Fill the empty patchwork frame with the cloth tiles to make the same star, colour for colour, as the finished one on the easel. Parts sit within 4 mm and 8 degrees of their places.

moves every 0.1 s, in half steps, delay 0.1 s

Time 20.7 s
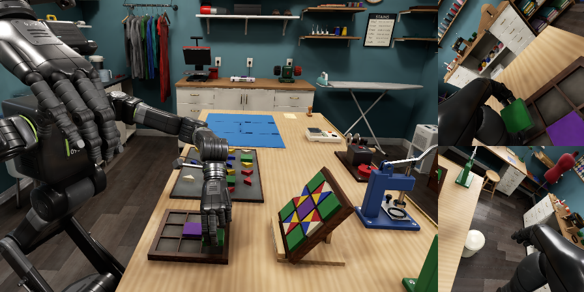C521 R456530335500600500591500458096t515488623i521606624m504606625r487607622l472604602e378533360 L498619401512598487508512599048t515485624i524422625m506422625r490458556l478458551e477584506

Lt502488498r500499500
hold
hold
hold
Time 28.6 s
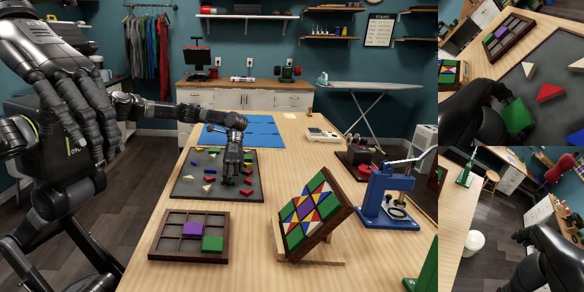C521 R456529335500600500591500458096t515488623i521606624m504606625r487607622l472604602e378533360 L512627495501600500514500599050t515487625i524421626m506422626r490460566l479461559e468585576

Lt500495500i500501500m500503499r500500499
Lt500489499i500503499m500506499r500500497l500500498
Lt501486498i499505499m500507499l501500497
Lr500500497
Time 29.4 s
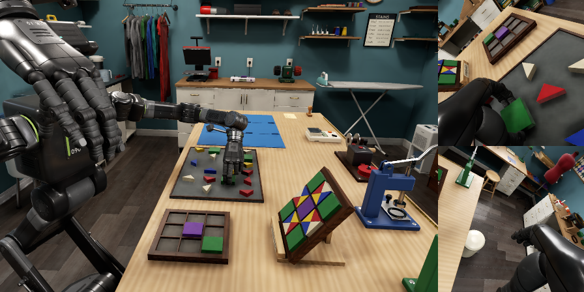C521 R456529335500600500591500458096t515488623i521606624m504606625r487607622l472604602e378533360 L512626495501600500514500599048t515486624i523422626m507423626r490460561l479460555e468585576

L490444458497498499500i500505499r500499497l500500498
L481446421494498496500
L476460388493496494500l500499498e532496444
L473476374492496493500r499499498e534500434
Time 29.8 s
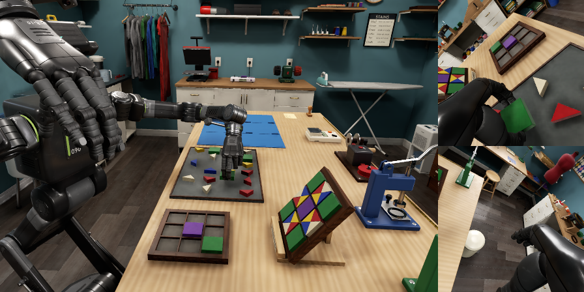C521 R456529335500600500591500458096t515488623i521606624m504606625r487607622l472604602e378533360 L510617485502600498513502599048t515487624i524423625m507423625r490459558l479460553e470583573

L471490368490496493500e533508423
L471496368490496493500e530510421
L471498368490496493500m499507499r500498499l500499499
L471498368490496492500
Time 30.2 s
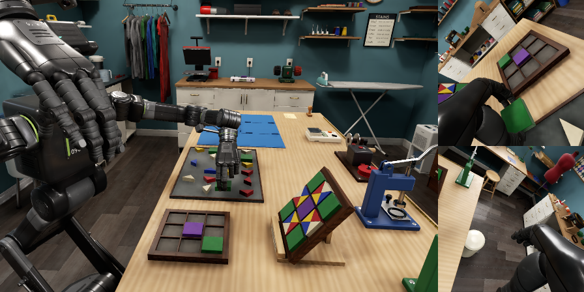C521 R456529335500600500591500458096t515488623i521606624m504606625r487607622l472604602e378533360 L506615460506600493510507599048t515487624i524423625m507423625r490458556l478459552e477584559

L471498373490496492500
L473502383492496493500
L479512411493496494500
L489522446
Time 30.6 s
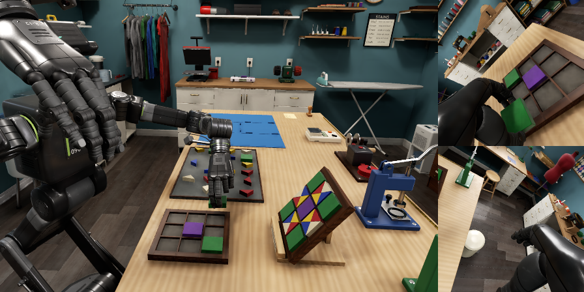C521 R456529335500600500591500458096t515488623i521606624m504606625r487607622l472604602e378533360 L501616436511599488508511599048t515487624i524423625m506423626r490457556l478458551e481586541

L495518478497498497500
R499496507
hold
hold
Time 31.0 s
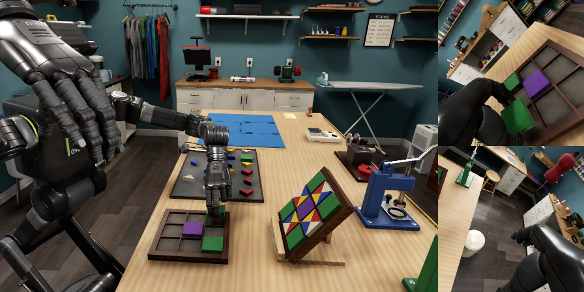C521 R456529335500600500591500458096t515488623i521606624m504606625r487607622l472604602e378533360 L500619431512598486507513599048t515487624i524423625m506423626r490457556l478458551e481588536

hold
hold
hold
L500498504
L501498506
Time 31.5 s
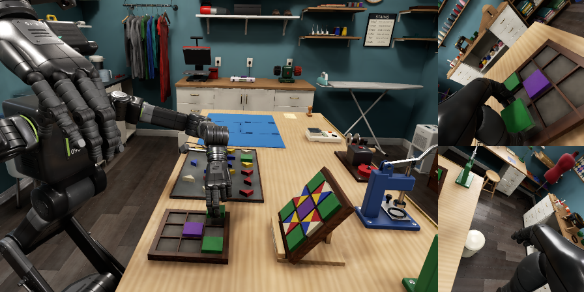C521 R456529335500600500591500458096t515488623i521606624m504606625r487607622l472604602e378533360 L500619431512598486507513599048t515487624i524423625m506423626r490457556l478458551e481588536

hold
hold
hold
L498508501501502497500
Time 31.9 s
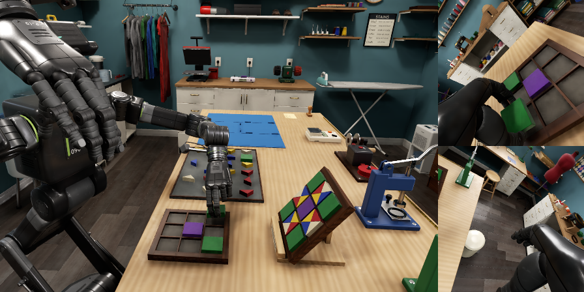C521 R456529335500600500591500458096t515488623i521606624m504606625r487607622l472604602e378533360 L500619431512598486507513599048t515487624i524423625m506423626r490457556l478458551e481588536

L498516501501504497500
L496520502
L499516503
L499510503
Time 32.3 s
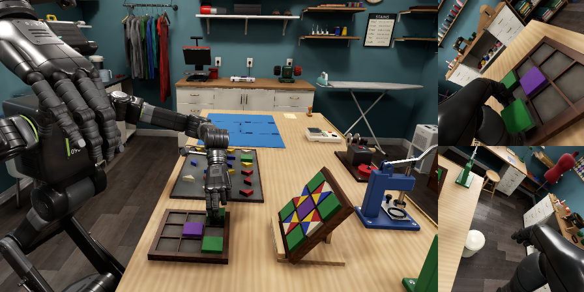C521 R456529335500600500591500458096t515488623i521606624m504606625r487607622l472604602e378533360 L500622431513598487509512599048t515487624i524423625m506423626r490457556l478458551e480589536

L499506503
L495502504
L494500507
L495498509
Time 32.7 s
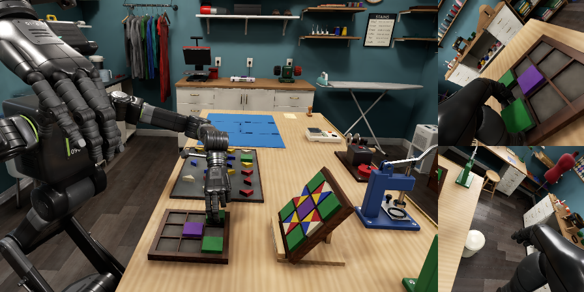C521 R456529335500600500591500458096t515488623i521606624m504606625r487607622l472604602e378533360 L500623431513598487509512599048t515487624i524423625m506423626r490457556l478458551e480590536

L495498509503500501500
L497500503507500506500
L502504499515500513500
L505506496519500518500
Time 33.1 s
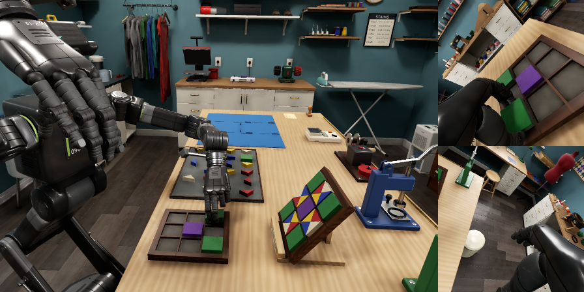C521 R456529335500600500591500458096t515488623i521606624m504606625r487607622l472604602e378533360 L499623432511599489509510599048t515486624i524422625m506423626r490457556l478458551e480590536

L505504496521500517500t500491499i500504500m500506498
L503502497514502511500t500497500i500501500m500502500
Lt500501500i500499500m500499500
Lt500501500i500498500
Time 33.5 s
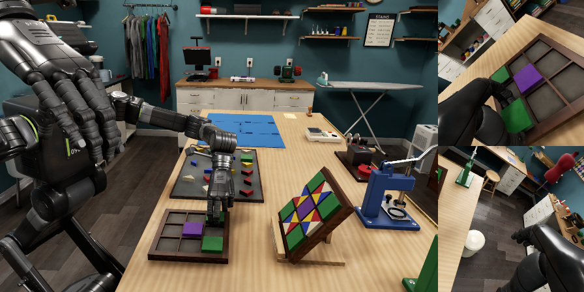C521 R456530335500600500591500458096t515488623i521606624m504606625r487607622l472604602e378533360 L500625431501600501509499600050t515487625i524422626m506423626r490457556l478458551e481587528

Lt500501500i500498500m500497500
Lt500502500i500497500m500497500
Lt500504500i500496500m500495500
Lt500502500m500495500r500502502l500501502
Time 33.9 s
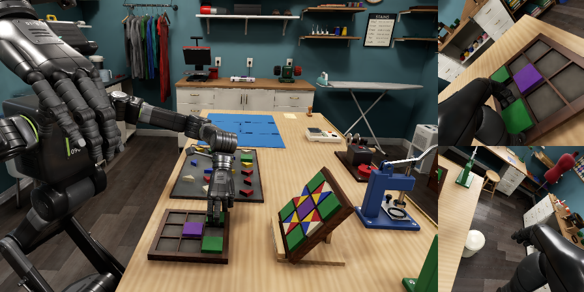C521 R456529335500600500591500458096t515488623i521606624m504606625r487607622l472604602e378533360 L500625431501600500509499600055t515489625i524419626m506420626r490457556l478458551e481587528

Lm500497500r500501504l500501503
Lt500499500r500503504l501502506
Lr500501506
Lm500501500r500501503l500500503
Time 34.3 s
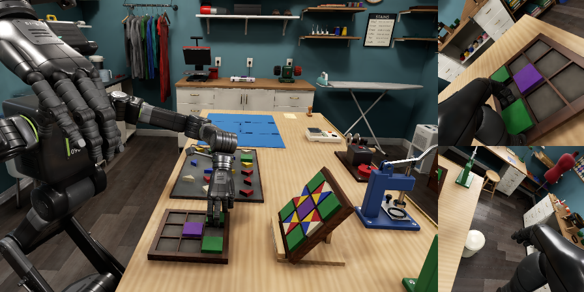C521 R456529335500600500591500458096t515488623i521606624m504606625r487607622l472604602e378533360 L500625431501600500509499600059t515490625i524417626m506416626r490459560l478460556e481587528

Lr500500502l500500502
Lr500500502l500500502
hold
Lr500500502
L501488506500498500500t500505500i500495500m500495500r500500502
L502470514500494500500e505480511
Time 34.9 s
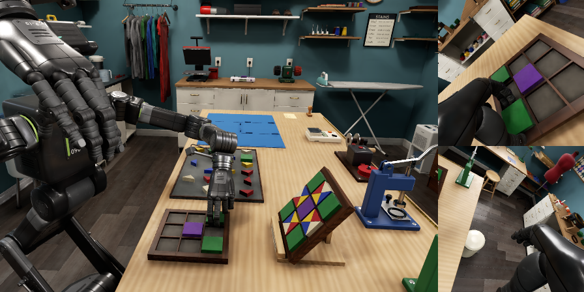C521 R456529335500600500591500458096t515488623i521606624m504606625r487607622l472604602e378533360 L500625431501600500509499600059t515490625i524416626m506416626r490460565l478460559e481587528

L510460542500486500500e507476539
L520466579500472500500e502480578
L533480612500460500500
L539488629498452501500
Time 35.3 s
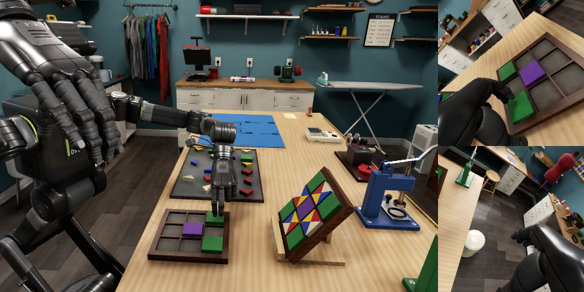C521 R456530335500600500591500458096t515488623i521606624m504606625r487607622l472604602e378533360 L502619441501600501497499600068t515495625i524412626m506412626r490460566l478460559e482584535

L539496634498452501500
L541498638500450500500
L540498636501450502500
L540498636501450502500e457480603
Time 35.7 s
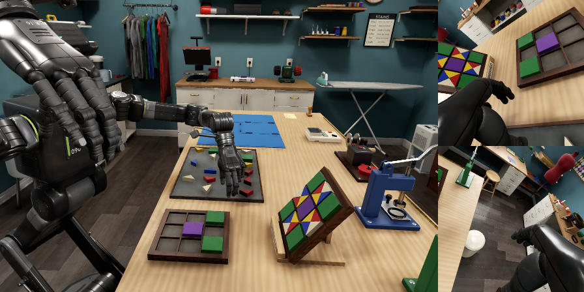C521 R456529335500600500591500458096t515488623i521606624m504606625r487607622l472604602e378533360 L510618466501600500465500594068t515495625i524412626m506412626r490460566l478460559e477583558

L539500634501450502500
L539498634500450500500
L539498634500450500500
L540498636500450500500
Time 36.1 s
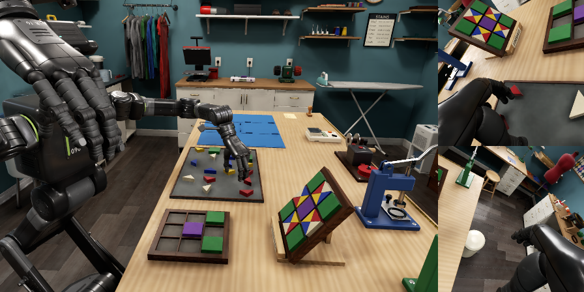C521 R456529335500600500591500458096t515488623i521606624m504606625r487607622l472604602e378533360 L518618491500600500436500577068t515495625i524412626m506412626r490460566l478460559e468579577

L539498634500450500500
L539498634500450500500
L539498634502450499500
L540498636502450499500
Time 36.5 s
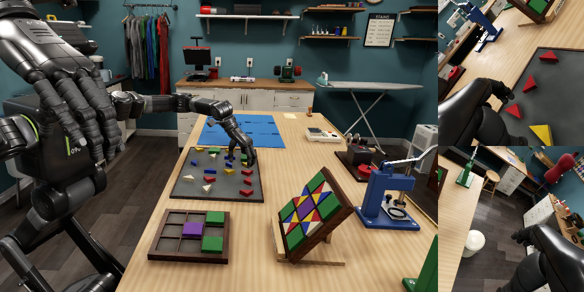C521 R456529335500600500591500458096t515488623i521606624m504606625r487607622l472604602e378533360 L525618517500600500414500552068t515495625i524412626m506412626r490460566l478460559e457576591

L538498632500452500500
L538498628500452500500
L532502609500460500500
L522510578502470499500
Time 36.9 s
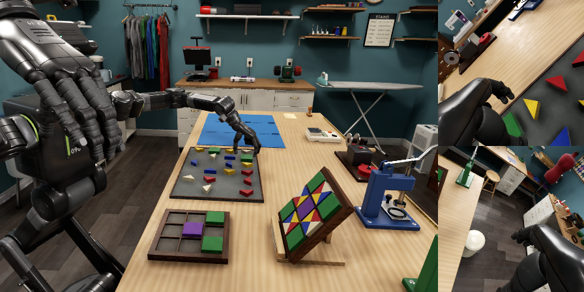C521 R456529335500600500591500458096t515488623i521606624m504606625r487607622l472604602e378533360 L533618542500600500403500522068t515495625i524412626m506412626r490460566l478460559e449572598

L511512543500484500500
L504508518500492500500
hold
L497498499502500499500
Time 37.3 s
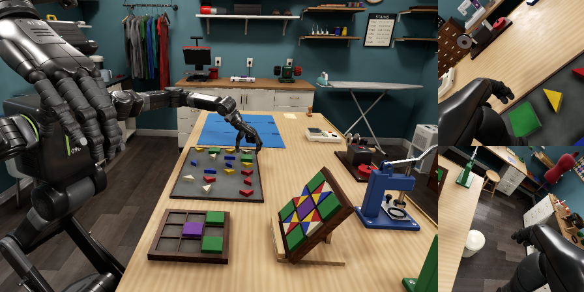C521 R456529335500600500591500458096t515488623i521606624m504606625r487607622l472604602e378533360 L535621550500600499401500512068t515495625i524412626m506412626r490460566l478460559e447571600

hold
hold
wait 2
L497498497
L498496495
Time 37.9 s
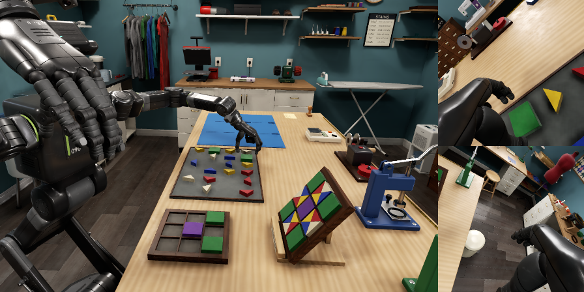C521 R456529335500600500591500458096t515488623i521606624m504606625r487607622l472604602e378533360 L535620550500600500401500512068t515495625i524412626m506412626r490460566l478460559e447571600

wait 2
L498498501
hold
L498500501
L497514499
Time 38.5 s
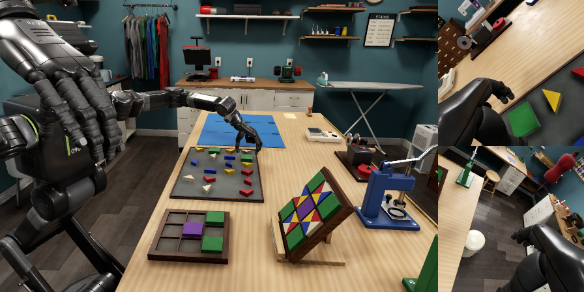C521 R456529335500600500591500458096t515488623i521606624m504606625r487607622l472604602e378533360 L535620550500600500401500512068t515495625i524412626m506412626r490460566l478460559e447571599

L497526499
L497532499
L498524501t500498500i500502500m500502500
L497516499t500496500i500501500
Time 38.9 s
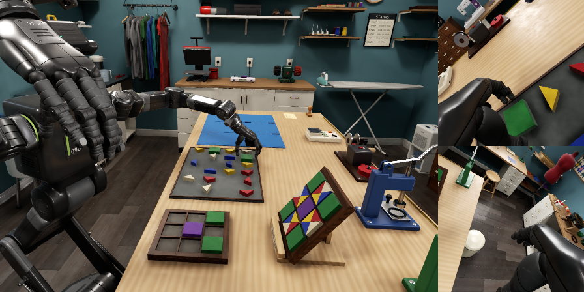C521 R456529335500600500591500458096t515488623i521606624m504606625r487607622l472604602e378533360 L535625549500600500401500512068t515495625i524412626m506412626r490460566l478460559e447572599

L497508499t500498500i500501500
Lt500496500i500505500m500505500
Lt500496500
Li500505500m500505500
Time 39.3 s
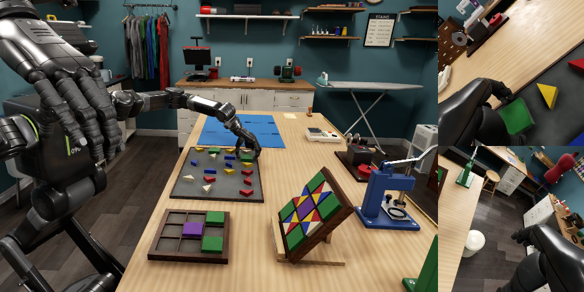C521 R456529335500600500591500458096t515488623i521606624m504606625r487607622l472604602e378533360 L535627549500600500401500512060t515491625i524416626m506416626r490460566l478460559e447572599

Lt500496500i500505500m500505500
Lt500496500i500505500m500506500
Lt500496500i500505500m500506500
Lt500501500i500505500m501501500
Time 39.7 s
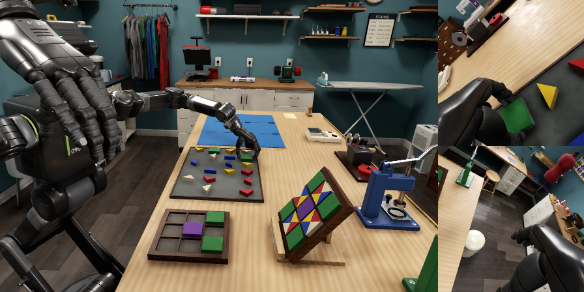C521 R456529335500600500591500458096t515488623i521606624m504606625r487607622l472604602e378533360 L535627549500600500401500512051t515487625i524421626m506422626r490460566l478460559e447572599

Lt500496500i500501500m500502499
Lt500490499i500502499m500503498r500500498l501500498
Lt501486498i499503499m500505498r500500497
L498494501i499505500r500500497l501499497
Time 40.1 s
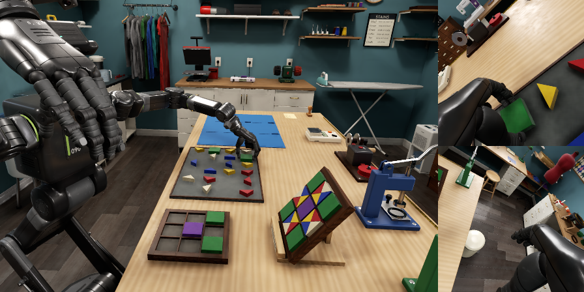C521 R456529335500600500591500458096t515488623i521606624m504606625r487607622l472604602e378533360 L535627549500600500401500512049t515487625i524422625m506422625r490460565l479460558e447572599

L497488499i499507500m500507499r500500497
L497472497i500507499r500500497l500500498
L492454488500504500500r500500497l500500498
L479444459501512497500
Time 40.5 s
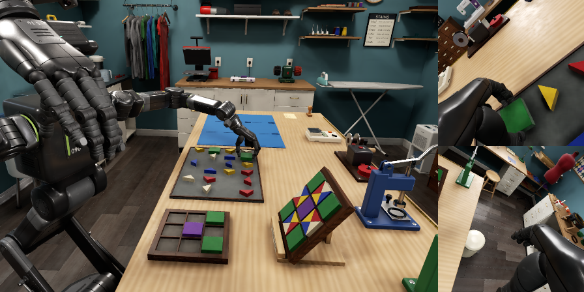C521 R456529335500600500591500458096t515488623i521606624m504606625r487607622l472604602e378533360 L535624549500600500401500512048t515486624i524423625m506423625r490460561l479460555e447572599

L463444424501522497500r500499497l500499498
L449460393503532497500e520500486
L443476379503536497500e525506482
L440490373503538497500t501487499r500499498l500499498e534508474
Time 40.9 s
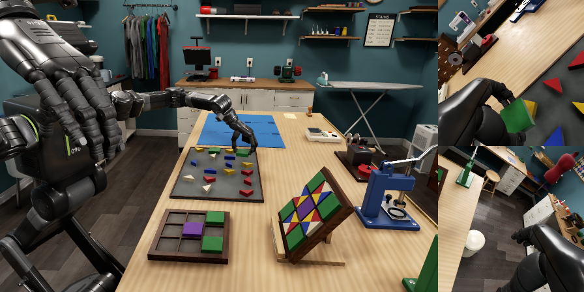C521 R456529335500600500591500458096t515488623i521606624m504606625r487607622l472604602e378533360 L528616534502600501404502527048t515487624i524423625m506423625r490459558l478459553e449572598

L438496372501538497500
L438498372501538497500
L438500372500538496500r499499499
L440498373500538496500
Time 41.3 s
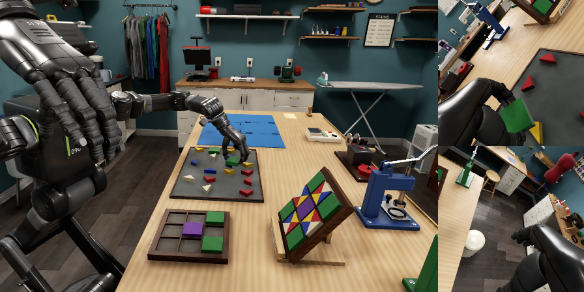C521 R456529335500600500591500458096t515488623i521606624m504606625r487607622l472604602e378533360 L517615510505600502413503550048t515487624i524423625m506423625r490458556l478458551e456574593

L438498372500540496500
L438496372500538496500
L438498374500538496500
L439498376498538496500e550518416
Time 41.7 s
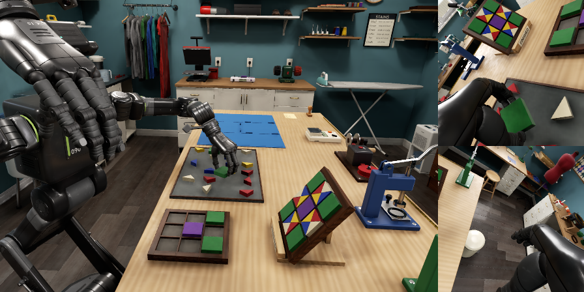C521 R456529335500600500591500458096t515488623i521606624m504606625r487607622l472604602e378533360 L506615486508600501429505570048t515486624i524423625m506423625r490458556l478458551e466579581

L439498376498538495500e547514410
L438498374498538495500e545512405
L438498374498538495500
L438498374498538496500
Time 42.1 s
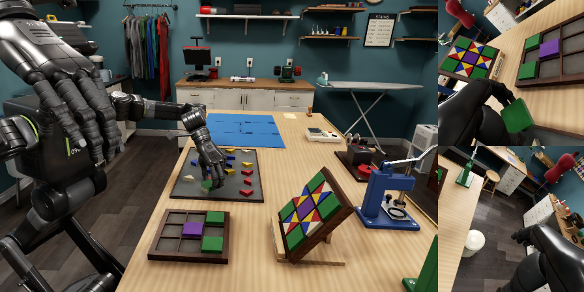C521 R456530335500600500591500458096t515488623i521606624m504606625r487607622l472604602e378533360 L495615462511599498449508586048t515486624i524423625m506423625r490458556l478458551e475582564

L439498376498538496500
L440498378497538497500
L440496378496538495500
L440498378496538495500e504500388
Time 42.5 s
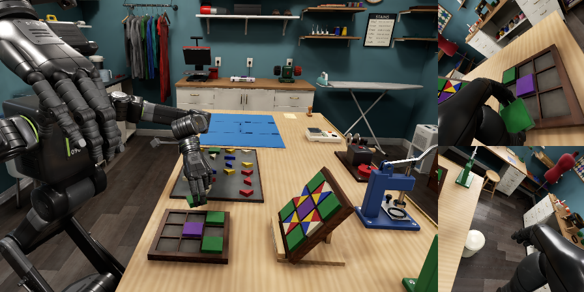C521 R456529335500600500591500458096t515488623i521606624m504606625r487607622l472604602e378533360 L484615437512599494472509596048t516486624i524423625m506423625r490458556l478458551e481585543

L439498376496538495500e499496386
L444498381496536495500
L447502392497534497500
L461512419497526497500
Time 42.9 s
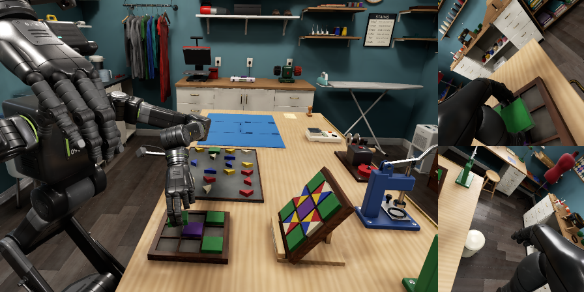C521 R456530335500600500591500458096t515488623i521606624m504606625r487607622l472604602e378533360 L473615413513599489497511599048t516486624i524423625m506423625r490458556l478458551e481585521

L475522450497516499500
L488520479497508499500
hold
hold
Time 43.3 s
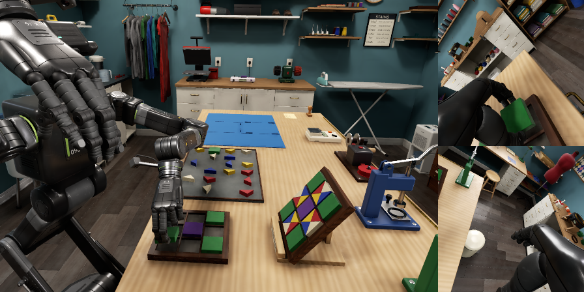C521 R456529335500600500591500458096t515488623i521606624m504606625r487607622l472604602e378533360 L468619403512598487507512599048t516486624i524423625m506423625r490458556l478458551e478586510

hold
hold
hold
hold
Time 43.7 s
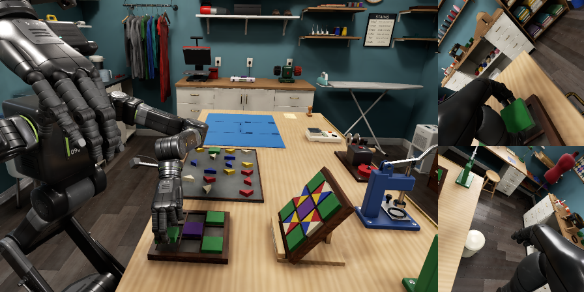C521 R456529335500600500591500458096t515488623i521606624m504606625r487607622l472604602e378533360 L468619403512598486507513599048t516486624i524423625m506423625r490458556l478458551e478587510

L501496506
hold
hold
hold
L501510502
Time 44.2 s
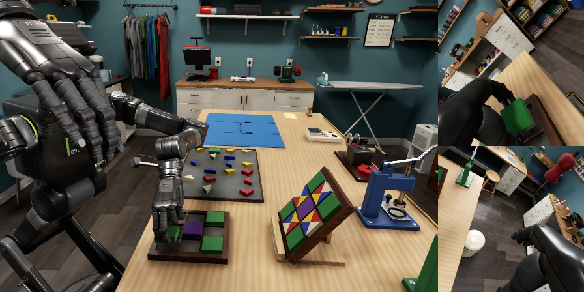C521 R456529335500600500591500458096t515488623i521606624m504606625r487607622l472604602e378533360 L468619404512598486507513599048t516486624i524423625m506423625r490458556l478458551e478587511

L502520499502500499500
L500524500
L498514501
L499510503
